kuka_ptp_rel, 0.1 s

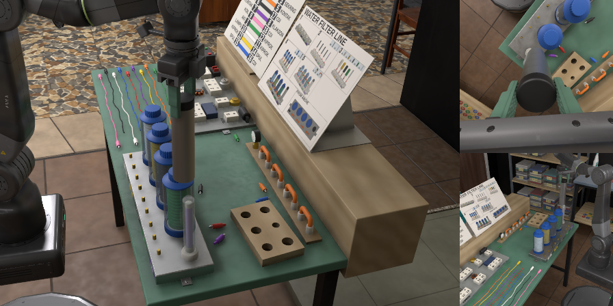R joints 18 19 56 1 105 -159, 475 -199 416, -1 1 -100, 62 78 0, 48. Torso joints 395. Base. Camera 330 -1166 957, 21 80 -56, 97 -23 2

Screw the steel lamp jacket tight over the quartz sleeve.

PTP_REL {A1 1.21, A2 0.85, A3 -0.57, A4 -0.02, A5 -0.14, A6 -1.38}
GRIP(38.0)
